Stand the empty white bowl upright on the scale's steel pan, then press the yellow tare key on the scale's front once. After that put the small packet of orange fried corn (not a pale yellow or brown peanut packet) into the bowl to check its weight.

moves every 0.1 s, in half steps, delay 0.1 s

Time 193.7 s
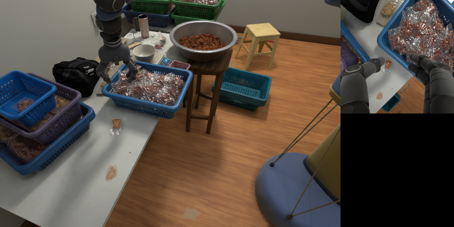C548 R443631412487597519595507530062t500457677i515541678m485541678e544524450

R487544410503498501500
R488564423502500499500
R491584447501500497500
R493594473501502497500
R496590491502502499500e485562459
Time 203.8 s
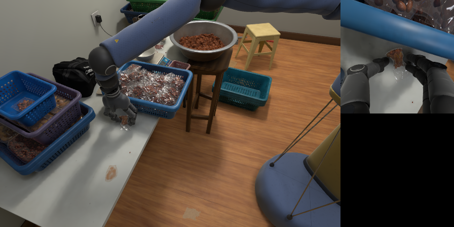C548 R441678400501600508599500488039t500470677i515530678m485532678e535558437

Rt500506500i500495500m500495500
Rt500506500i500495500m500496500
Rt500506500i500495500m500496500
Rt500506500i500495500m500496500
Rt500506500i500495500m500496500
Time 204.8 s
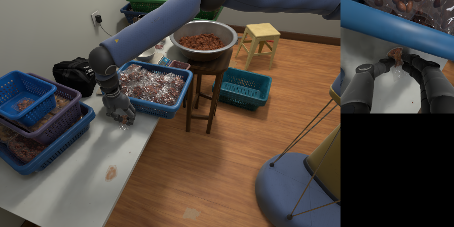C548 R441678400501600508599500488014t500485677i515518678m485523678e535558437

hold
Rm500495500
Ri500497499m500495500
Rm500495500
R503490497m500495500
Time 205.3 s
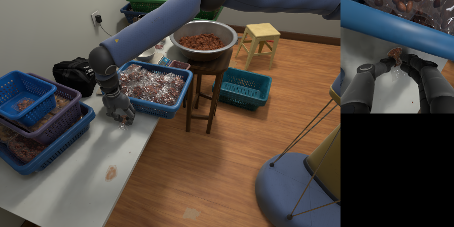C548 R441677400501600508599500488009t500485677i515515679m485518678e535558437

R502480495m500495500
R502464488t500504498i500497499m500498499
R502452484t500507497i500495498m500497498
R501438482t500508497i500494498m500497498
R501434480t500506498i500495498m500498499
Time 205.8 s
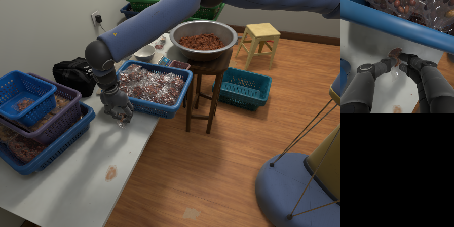C548 R441668397501600509599500488004t500488676i515513678m485515677e536552436

R502448484
R502466488t500503499i500496499
R502484495
R504494498i500497499
Rt500502499m500499500
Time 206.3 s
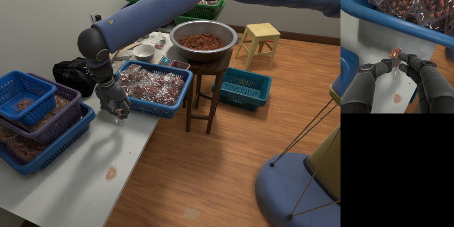C548 R441660395501600509599500488003t500489676i515513678m485515677e536549434

hold
Rt500501500i500498499
Rm500499500
Rm500500499
Rm500500499
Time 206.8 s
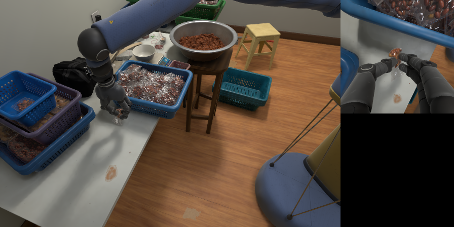C548 R441660395501600509599500488003t500488676i515513678m485515678e536549434

Rm500501500
Rm500500501
hold
Rm500499500
hold
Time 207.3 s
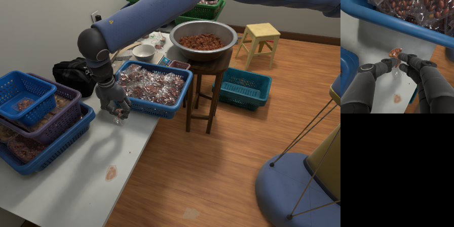C548 R441660395501600509599500488004t500488676i515512678m485516678e536549434

Rt500501500i500499500
hold
hold
hold
hold
hold
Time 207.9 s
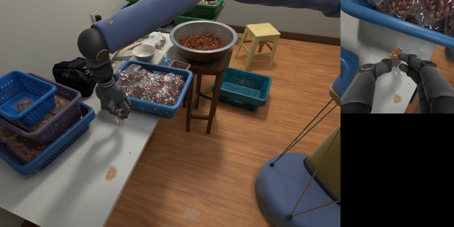C548 R441660395501600509599500488004t500488677i515513678m485516678e536549434

hold
hold
hold
hold
hold
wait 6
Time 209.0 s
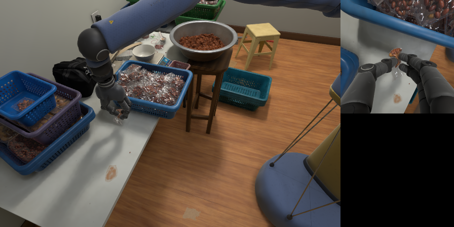C548 R441660395501600509599500488004t500488677i515513678m485516678e536549434

hold
hold
hold
hold
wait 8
R504486498
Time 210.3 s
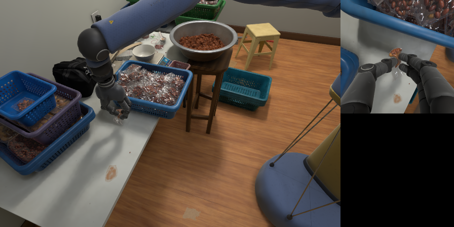C548 R441660395501600509599500488004t500488677i515513678m485516678e536549434

R504470500
R504448505499500503500e502466495
R505428513e509448505
R509412531497498503500e514442529
R510412550495498504500e518452555
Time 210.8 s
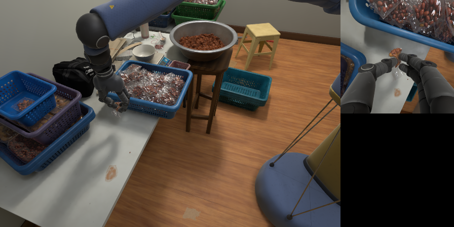C548 R442646399499600508599502489004t500488677i515513678m485516678e539536440

R513424573497498503500
R516442586498498501500
R517460595498500501500
R518472601496500502500
R519482605
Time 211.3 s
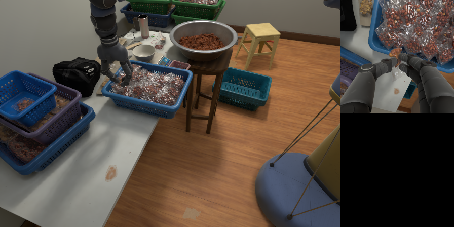C548 R445632422496600504599504490004t500488677i515513678m485516678e547528464

R520488606497500499500
R519494605498500501500e528504568
R519496603496500502500e529504566
R519496605496498502500
R519496605
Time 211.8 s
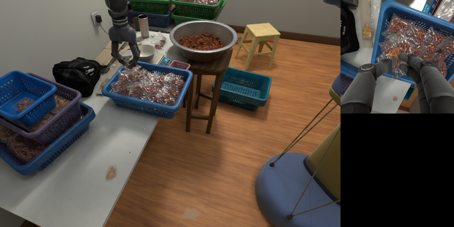C548 R450631452496600501599504490004t500488677i515513678m485516678e556528486

R519496605499500503500
R519496605497500503500
R520496606497498503500
R519496605497498503500e533512549
R519496605497498503500e529514544
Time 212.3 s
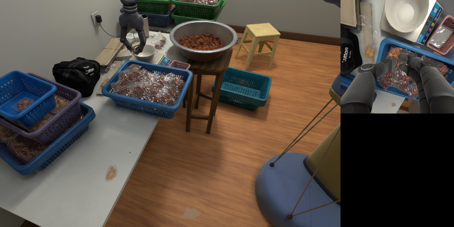C548 R455631481493600497599507491004t500488677i515513678m485516678e568530504

R519496603e525524539
R519506603501502497500
R518520596503504492500
R513534575504506490500
R509542553507506491500
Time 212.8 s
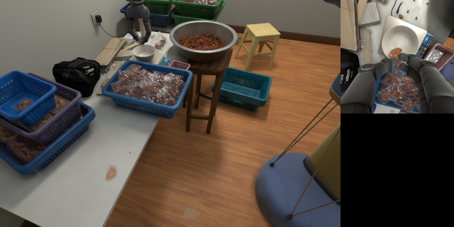C548 R459636508497600497599503489004t500488677i515513678m485516678e570535510

R506538526506504493500
R506524508
R504510500
hold
hold
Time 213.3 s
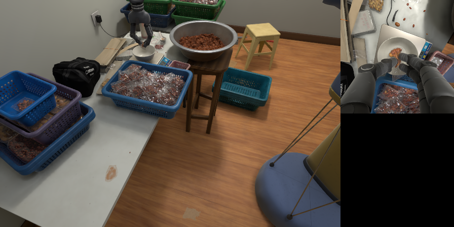C548 R459643512500600500599500488004t500488677i515513678m485516678e568538508

hold
hold
hold
R502496495
hold
hold
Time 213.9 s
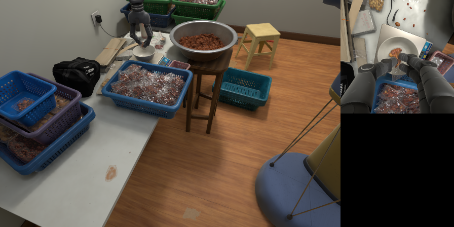C548 R459643511500600500599500488004t500488677i515513678m485516678e568538507

hold
hold
hold
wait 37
R504506498
R502518499
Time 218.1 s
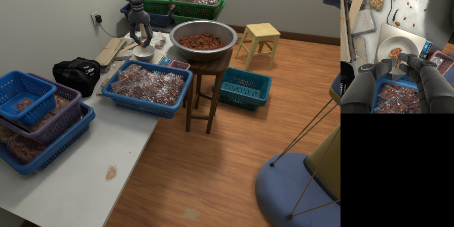C548 R459643511500600500599500488004t500488677i515513678m485516678e568539508

R501536502
R501548502
R503548501
R502536499
R504524498
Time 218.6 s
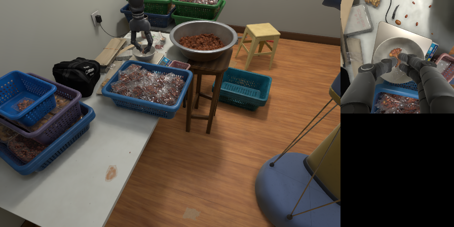C548 R459655512500600500599500488004t500488677i515513678m485516678e566545507

R504516498e486512486
hold
R501498497
hold
hold
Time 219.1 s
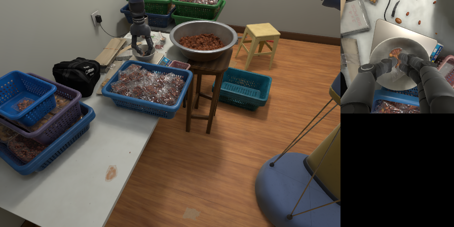C548 R458659512500600500599500488004t500488677i515513678m485516678e566545507

hold
hold
R504494500
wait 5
Rt500500499
Rt500497500i500502500m500502500
Rt500489500i500509500m500508500
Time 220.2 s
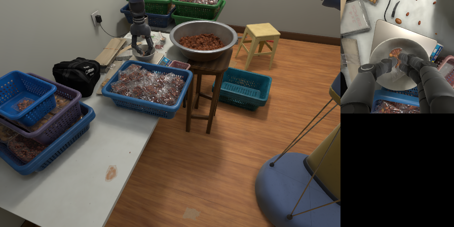C548 R459658512500600500599500488004t500488676i515513678m485516678e566545507

Rt500483500i500515500m500513500
Rt500484500i500515500m500512500
hold
hold
hold
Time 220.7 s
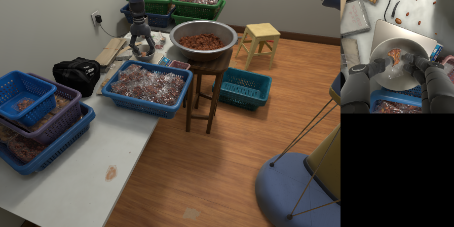C548 R459658512500600500599500488037t500470677i515529678m485529678e566545507

hold
R504488498
R504476498
R504458498
R504442498
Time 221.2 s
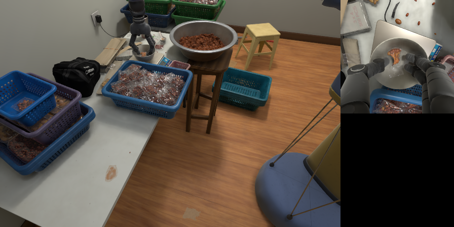C548 R459655512500600500599500488039t500469677i515530678m485530678e567543507

R504424498500498504500
R504408498499496509500t500497500i500502500m500502500
R506406500500496511500t500489500i500511500m500511500
R506414498499498509500t500489500i500512500m500512500
R504438498498498505500m500509500
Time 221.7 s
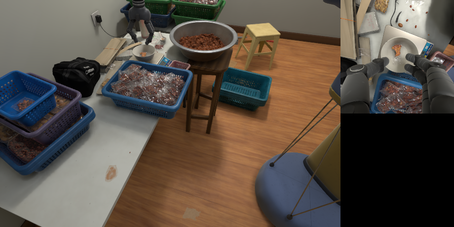C548 R459634512493600500599507490050t500463677i515535678m485535678e575535514

R501460497499500503500t500496500e500486494
R502480499
hold
hold
hold
